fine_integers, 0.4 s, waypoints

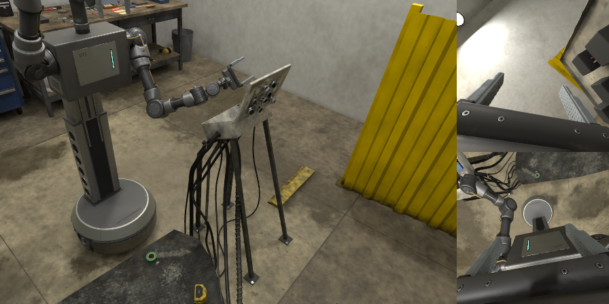R 317 11 1300, 0 0 -100, 0 -100 0, 110. L 604 545 1016, 37 80 47, 53 24 -81, 98. Camera 1500 -733 1670, -48 63 -61, 76 65 8
31695,1051,129988,31414,-1,-12,11000,60353,54505,101571,-11061,253,-7418,9800

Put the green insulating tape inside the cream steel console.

31678,1083,129993,31414,-8,-4,11000,59648,48152,94939,-11861,3373,-11119,9800
